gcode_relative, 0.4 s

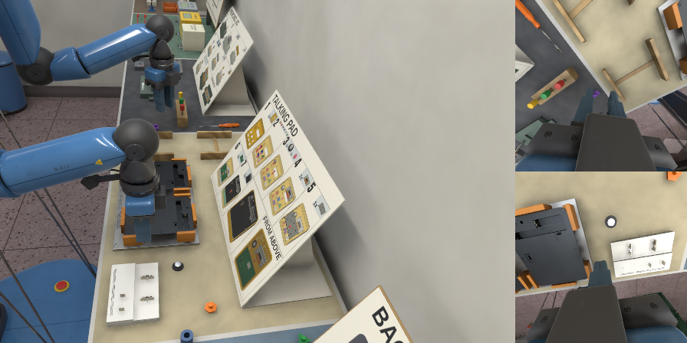R 387 -231 70, 0 -1 -100, -1 -100 1, 0. L 448 264 106, 3 1 -100, -72 -70 -3, 28. Base. Camera 420 -825 667, 24 77 -58, 97 -22 12

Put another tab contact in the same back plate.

T1 G91 G1 X41.9 Y77.3 Z-0.2
